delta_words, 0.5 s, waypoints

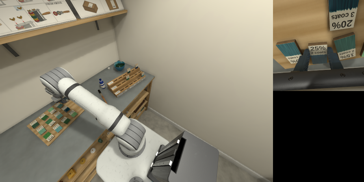R -669 709 484, -28 94 20, -59 0 -81, 39. Base. Camera 1574, 0 76 65, 100 0 0

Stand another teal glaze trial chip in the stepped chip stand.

R right 6 up 29 away 2 tipnear 1 cw 1 close 10 B500500500
